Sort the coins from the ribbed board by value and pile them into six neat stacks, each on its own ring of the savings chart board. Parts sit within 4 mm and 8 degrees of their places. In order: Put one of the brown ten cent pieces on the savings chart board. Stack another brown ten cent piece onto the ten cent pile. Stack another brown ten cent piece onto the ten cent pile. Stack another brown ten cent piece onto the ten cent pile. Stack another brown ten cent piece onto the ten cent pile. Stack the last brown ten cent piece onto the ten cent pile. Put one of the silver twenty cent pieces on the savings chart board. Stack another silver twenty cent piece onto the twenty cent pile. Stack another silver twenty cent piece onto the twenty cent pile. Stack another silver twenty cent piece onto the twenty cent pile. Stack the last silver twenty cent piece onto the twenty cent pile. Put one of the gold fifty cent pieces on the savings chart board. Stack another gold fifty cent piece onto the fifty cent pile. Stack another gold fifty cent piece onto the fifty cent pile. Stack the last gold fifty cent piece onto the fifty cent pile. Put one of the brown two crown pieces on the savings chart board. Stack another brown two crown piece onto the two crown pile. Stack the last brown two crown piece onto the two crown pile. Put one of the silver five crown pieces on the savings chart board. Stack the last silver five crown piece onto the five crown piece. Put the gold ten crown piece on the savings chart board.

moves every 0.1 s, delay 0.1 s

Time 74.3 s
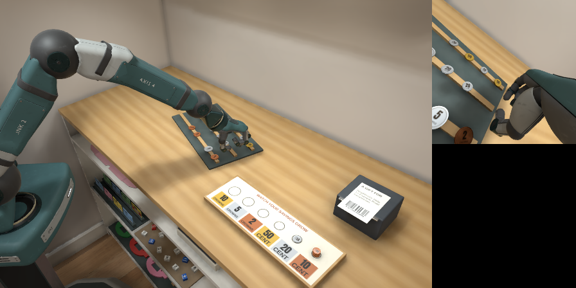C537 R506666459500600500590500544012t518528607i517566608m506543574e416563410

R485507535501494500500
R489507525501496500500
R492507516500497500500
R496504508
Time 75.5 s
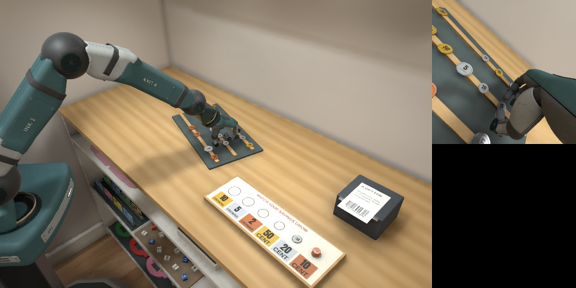C537 R500673473500600500585500553012t518528607i517566608m506543574e417567418

hold
Rt500505500i501495500
hold
Ri501494500
Ri500497500
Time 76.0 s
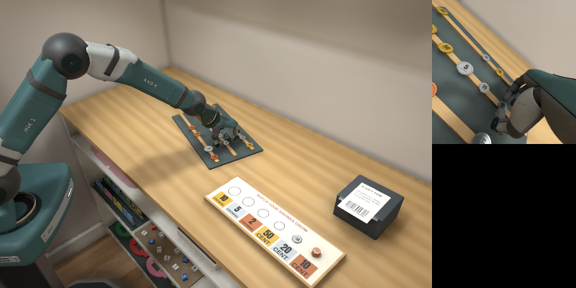C537 R500673473500600500585500553007t518531607i518562608m506543574e417567418

Rt500500498i500498498
Rt500502497i501496497m500500498
Rt500505497i501495497m500500497
R500496500m500500497
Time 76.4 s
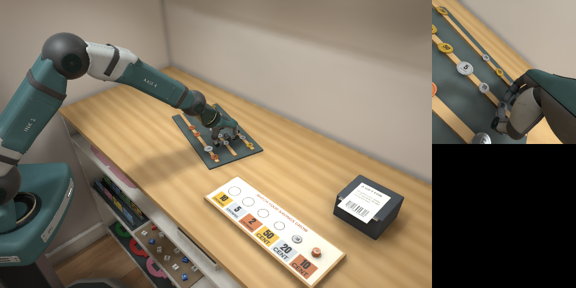C537 R500673473500600500585500553007t518530607i518561608m507543573e417567418

R500492499t500506497i501493497m500500497
R502489495500501500500m500500497
R504488490500502500500m500500497
R508486482500504500500
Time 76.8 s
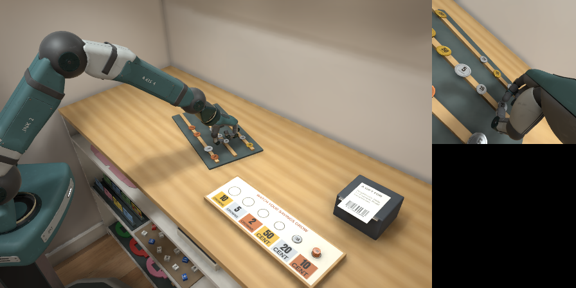C537 R500670472500600500585500552007t518531607i518561608m507543569e416566417

R512486473500505500500t500505497m500500497
R516492462500507500500
R519497455500508500500m500500497
R521500452500509500500
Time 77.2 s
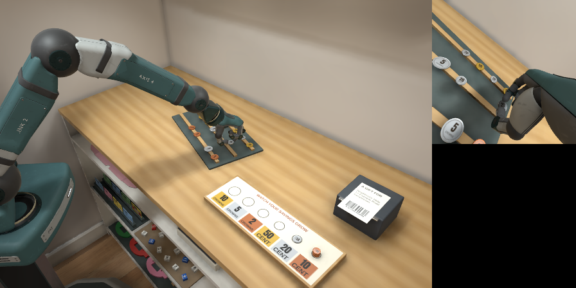C537 R505665461500600500589500545007t518531607i518562608m507544566e416563411

R521500452500509500500
R521500452500509500500m500501498
R521500451500509500500
R520500451500509500500
